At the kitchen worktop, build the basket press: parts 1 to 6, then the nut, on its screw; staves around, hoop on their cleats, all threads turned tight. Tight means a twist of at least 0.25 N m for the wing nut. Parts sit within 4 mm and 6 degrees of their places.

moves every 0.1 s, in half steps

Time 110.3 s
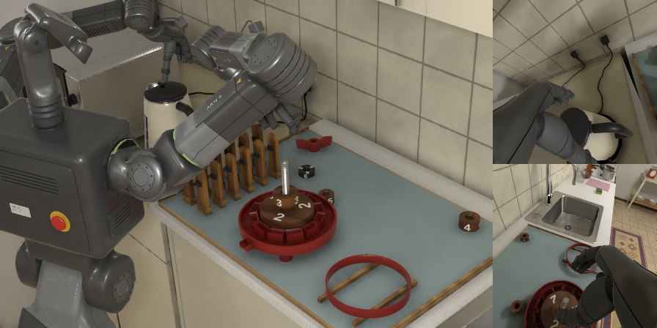C532 R503719634530591527563502423068t515505624i524588625m506588625r490540566l478539560e504658573 L439726722500600500455500411096t515512623i521394624m504394625r487393622l472396602e350694706

hold
hold
hold
R521512498e526534497
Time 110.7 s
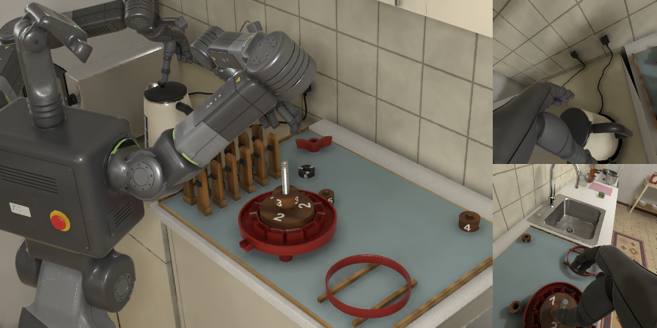C532 R504719634530592527565501424068t515505624i524588625m506588625r490540566l478539560e504657573 L439726722500600500455500411096t515512623i521394624m504394625r487393622l472396602e350694706

R551528497499500502500e541556487
R580546495e552580477
R597554496498500501500e549584472
R604558494498500501500e545590471
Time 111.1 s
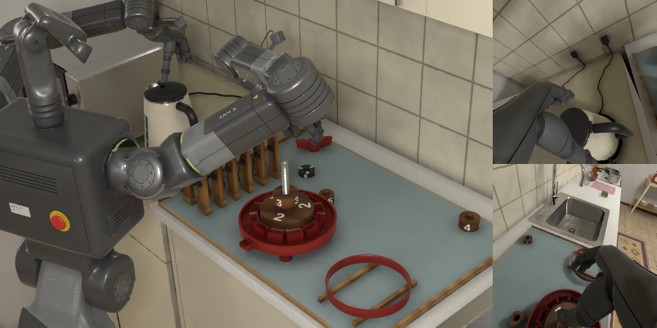C532 R518727634529592526565501424068t515505624i524588625m506588625r490540566l478539560e513671570 L439726722500600500455500411096t515512623i521394624m504394625r487393622l472396602e350694706

R605558494498502501500e535582472
R603556495498500501500e527576476
R603558495498500501500e524578482
R603556495498500501500e519572483
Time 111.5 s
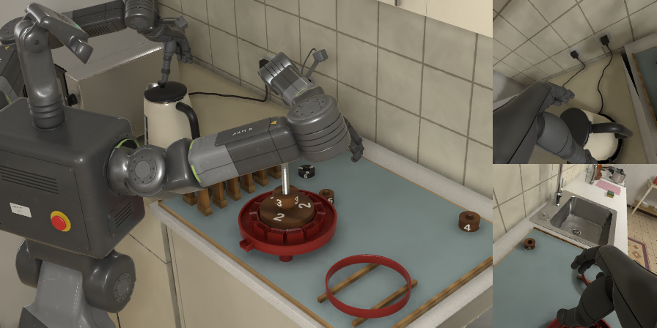C532 R539739633527593524565501424068t515505624i524588625m506588625r490540566l478539560e519686565 L439726722500600500455500411096t515512623i521394624m504394625r487393622l472396602e350694706

R607560497e515562492
R607558497498500501500e511548499
R605556496e509540507
R605556496498500501500e507532512
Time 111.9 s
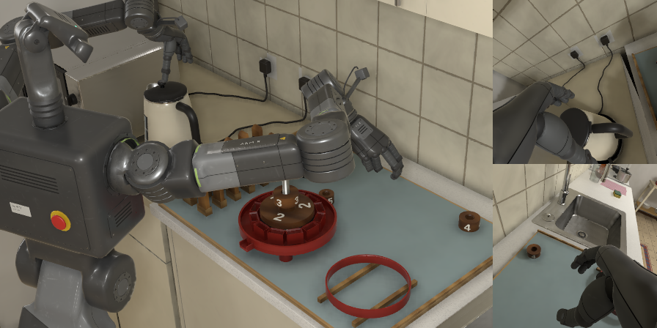C532 R560751632525595521564501424068t515505624i524588625m506588625r490540566l478539560e522697564 L439726722500600500455500411096t515512623i521394624m504394625r487393622l472396602e350694706

R604554498e508528525
R604554498499500502500e507524533
R604558498499500502500
R604556498498500501500
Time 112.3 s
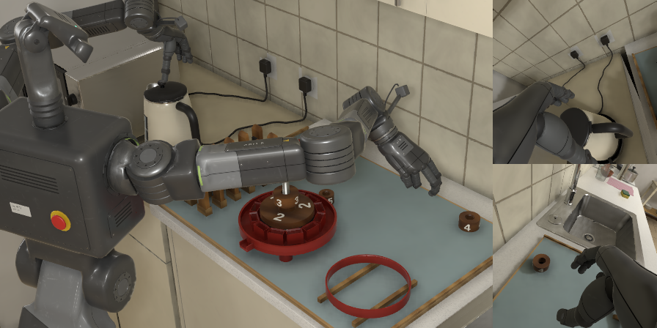C532 R582763631523595520564501423068t515505624i524588625m506588625r490540566l478539560e523702571 L439726722500600500455500411096t515512623i521394624m504394625r487393622l472396602e350694706

R602554499
R599552501498498499500
R594552499500498500500
R575550500500500500500
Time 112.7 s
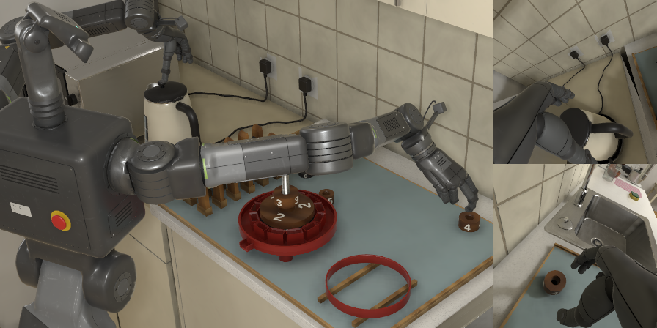C532 R602775631521596518565500424068t515505624i524588625m506588625r490540566l478539560e523707585 L439726722500600500455500411096t515512623i521394624m504394625r487393622l472396602e350694706

R551546502500500500500
R524530505
R507512504
hold
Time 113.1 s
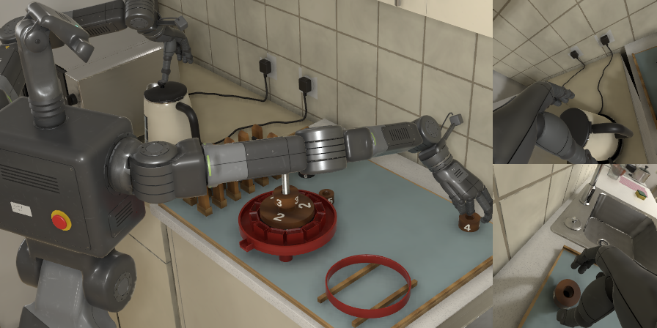C532 R610782631521596517565500424068t515505624i524588625m506588625r490540566l478539560e521715596 L439726723500600500455500411096t515512623i521394624m504394625r487393622l472396602e350694706

R496496499
hold
R496502501t500505500i500496500m500496500
R495514503i500497500m500498500l501500499
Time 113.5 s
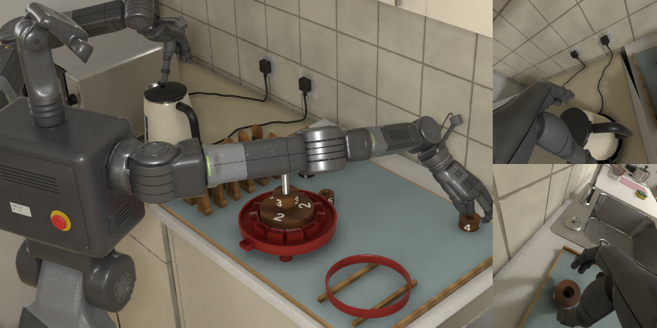C532 R610782631521596518565500424066t515506624i524587625m506587625r490540566l478539560e521715596 L439726722500600500455500411096t515512623i521394624m504394625r487393622l472396602e350694706

R495526503t500501500m500499500l501500500
R496530501t500502500i500498500m500499500
R496524499t500508500i499495500m500495500r500500499l500500499
R496512499t500501500i500499500m500499500r500501500l500501500
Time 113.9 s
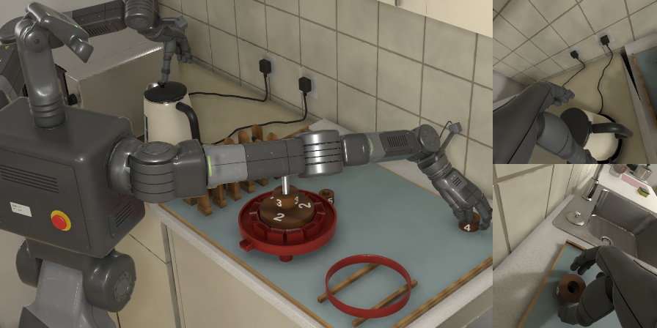C532 R609788632521596518565500424058t515511624i524583625m506584625r490540566l479539560e520719599 L439726723500600500455500411096t515512623i521394624m504394625r487393622l472396602e350694706

Rt500499500m500499500r500500501l500501500
Rt500497500r500500501l500500501
Rt500499500
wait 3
R495494496
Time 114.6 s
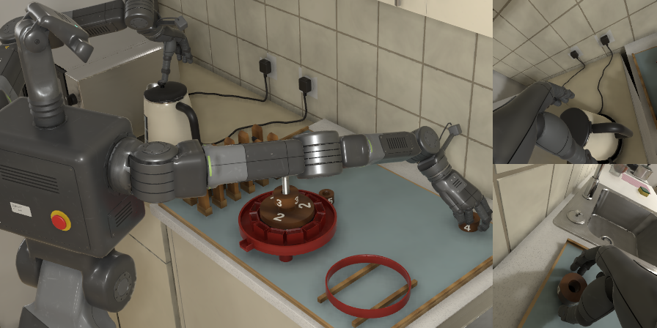C532 R609789632521596518565500424058t515510624i524583625m506583625r490540566l479539560e520720599 L439726722500600500455500411096t515512623i521394624m504394625r487393622l472396602e350694706

hold
hold
hold
Rt500502500i500498500m500498500
Rt500505500i500495500m500495500
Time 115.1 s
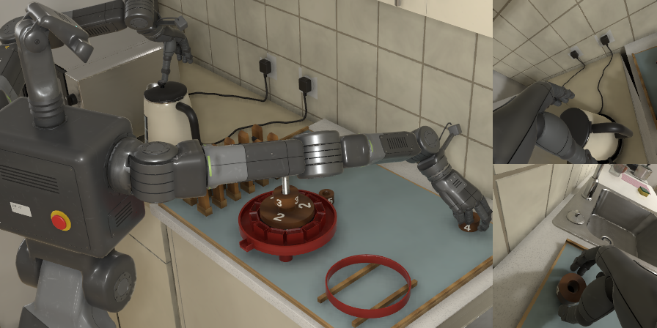C532 R609789631521596518565500424056t515511624i524582625m506582625r490540566l479539560e520719598 L439726722500600500455500411096t515512623i521394624m504394625r487393622l472396602e350694706

Rt500505500i500495500
Rt500505500i500495500m500495500
Rt500504500i500495500m500495500
Rt500504500i500495500m500495500
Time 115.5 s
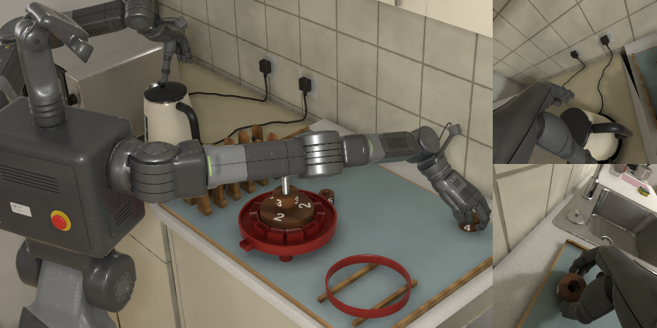C532 R609789631521596518565500424044t515516624i524576625m506576625r490540566l479539560e520719598 L439726722500600500455500411096t515512623i521394624m504394625r487393622l472396602e350694706

Rt500504500i500495500m500498500
Rt500500499i500501500
Rt500506499i499498500m500497499r500500499l500500499
Rt501513498i499495499m500494498r500500497l500500497
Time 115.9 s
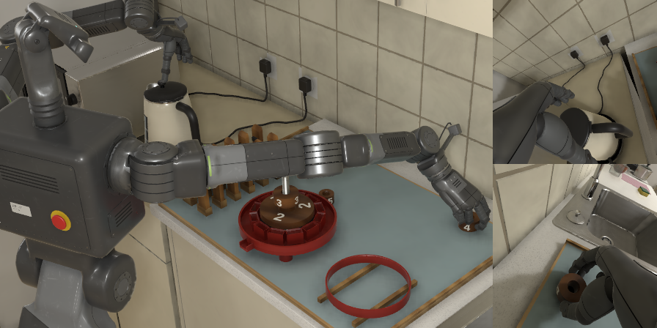C532 R609789631521596518565500424043t515517624i524574625m506575625r490540566l479539560e520719598 L439726722500600500455500411096t515512623i521394624m504394625r487393622l472396602e350694706

Rt501518497i499492499m500492498l501500497
R492478500m500492498r500500497
R484454500t501517497i499491499m500490498r500500497l501501497
R463432498r500500497
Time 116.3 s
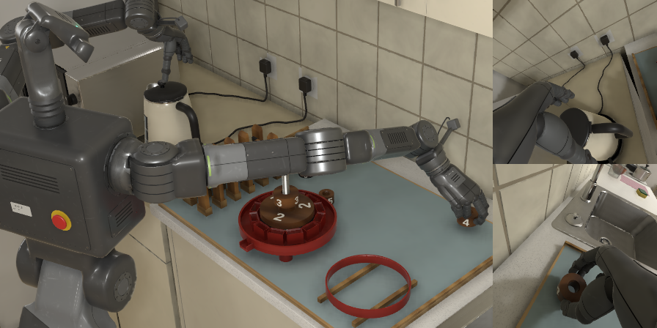C532 R608784632521596518565500424041t515518624i524573626m506575625r490540562l479540556e521716596 L439726723500600500455500411096t515512623i521394624m504394625r487393622l472396602e350694706

R436426499r500500497l500500498
R413430501r500500497l500500498
R398436501
R394444502r500501497l500501498
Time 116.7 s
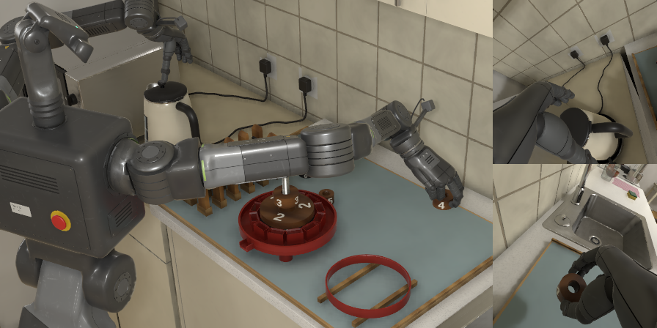C532 R591771632522596518565500424041t515518624i524573626m506574625r490540559l479540553e523705579 L439726722500600500455500411096t515512623i521394624m504394625r487393622l472396602e350694706

R393446503e497474445
R393446503
R391446503r500501499l500501499
R391446503
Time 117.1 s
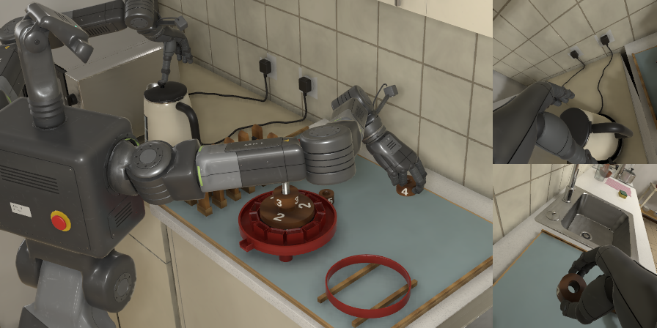C532 R570760632522596518565500424041t515518624i524573626m506574625r490541557l478541552e523701569 L439726722500600500455500411096t515512623i521394624m504394625r487393622l472396602e350694706

R394446502
R392444501r499501499
R391444503
R393446503
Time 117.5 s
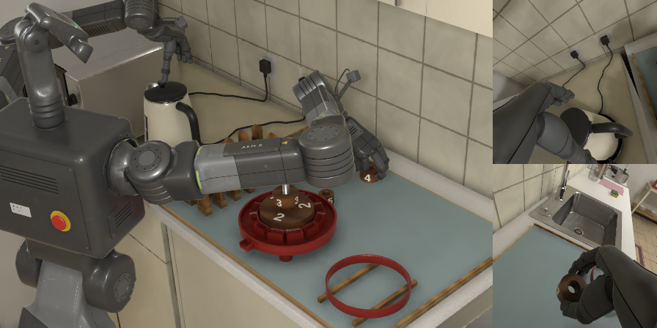C532 R549750632522596518565500424041t515518624i523573626m506574625r490542556l478542551e522699565 L439726722500600500455500411096t515512623i521394624m504394625r487393622l472396602e350694706

R393446503e497472510
R391446505e494452521
R391446505e488430528
R391446505e481416532
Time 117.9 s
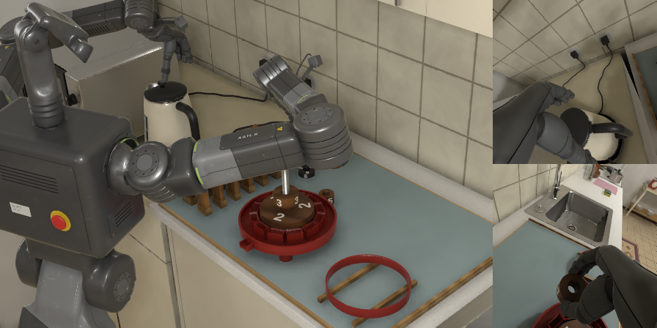C532 R529740633522596518565500424041t515518624i523573626m506574625r490542556l478542551e521691569 L439726722500600500455500411096t515512623i521394624m504394625r487393622l472396602e350694706

R391448503e476416535
R392458501e475426539
R396472500e475440545
R418496502
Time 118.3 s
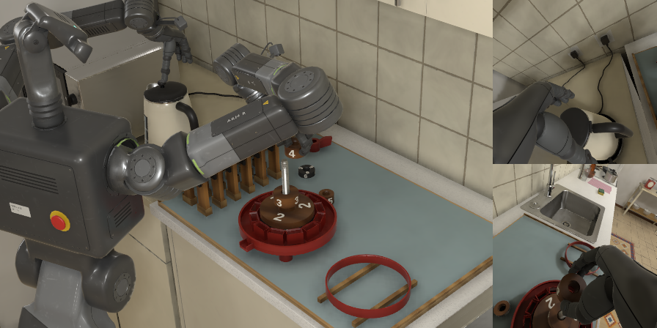C532 R508733633522596518565500424041t515518624i523573626m506574625r490542556l478542551e516676576 L439726722500600500455500411096t515512623i521394624m504394625r487393622l472396602e350694706

R446518501
R473522501t501516497i500493498m500492497r500501500
R487510501t501512498i500495498m500494498
Ri500495499
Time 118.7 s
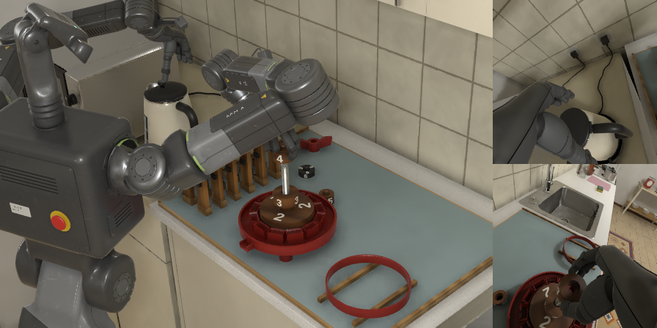C532 R504736633521596518565500424041t515518624i524573625m506575625r490543556l478542551e515675581 L439726723500600500455500411096t515512623i521394624m504394625r487393622l472396602e350694706

Rt501514498i499494499m500493498
Rt501516498i499493499m500492498
Rt502517497i499492499m500491498
R498498499
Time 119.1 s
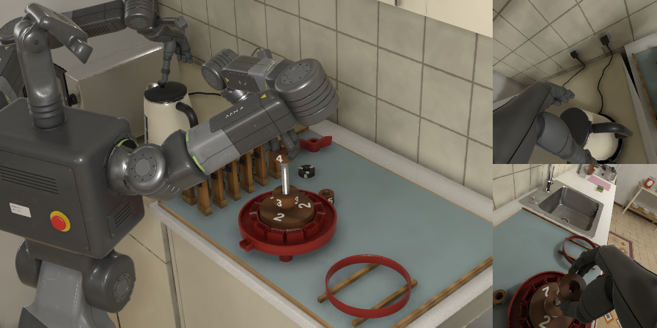C532 R503736633521596518565500424041t515518624i524573625m506575625r490543556l478542551e515674581 L439726722500600500455500411096t515512623i521394624m504394625r487393622l472396602e350694706

R498500499
R498500499t501513498i499494499m499493498
Rt501512498
hold
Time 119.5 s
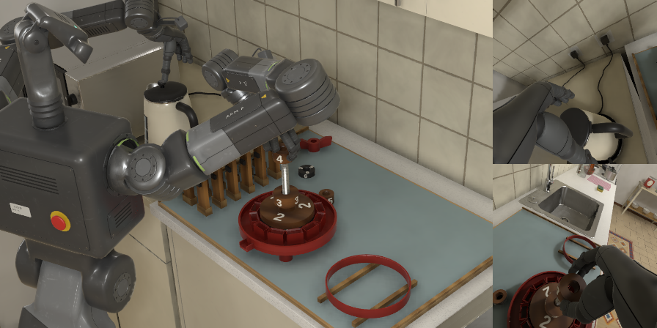C532 R504736634521596518565500424041t515518624i524573625m506575625r490543556l478542551e515675581 L439726722500600500455500411096t515512623i521394624m504394625r487393622l472396602e350694706

hold
R499504502t501513498
R501512502499500502500t501515498i499493499m500492498
R502518501t501517497i499492499
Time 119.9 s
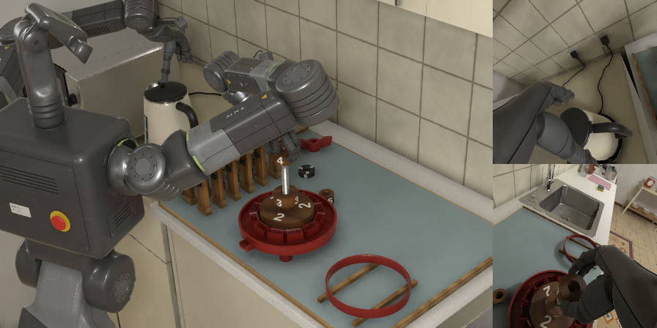C532 R504738634520596517565500424041t515518624i524573625m506574625r490543556l478542551e515675581 L439726722500600500455500411096t515512623i521394624m504394625r487393622l472396602e350694706

R500520500t501515498i499493499
R498538499t501512498i500494499m500494498
R496560499
R496572499e508522523
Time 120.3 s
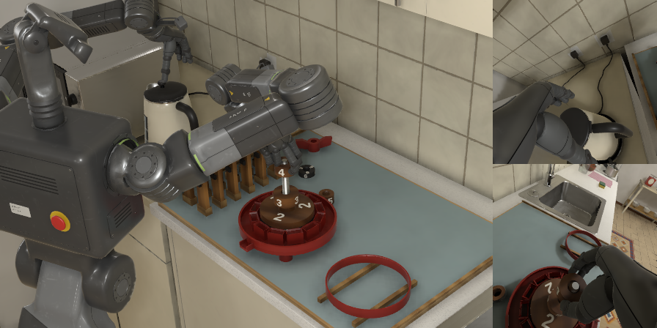C532 R504748634520596517564500424041t515518624i524573626m506575625r490543556l478542551e517679583 L439726722500600500455500411096t515512623i521394624m504394625r487393622l472396602e350694706

R496574499e508522525
R498558499t501514498m500493499e507520519
R498540499t501512498e504516514
R496518499
